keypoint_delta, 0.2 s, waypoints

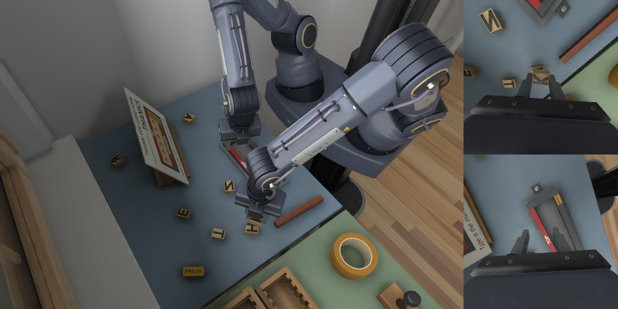R 23 766 594, -4 99 17, 98 1 20, 48. L 72 767 359, 0 100 0, 94 0 -33, 33. Base. Camera 849, 1 81 59, 100 -1 0

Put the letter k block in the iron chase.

R458499540506501505509501483 L505500530466499506535499499 B500500500
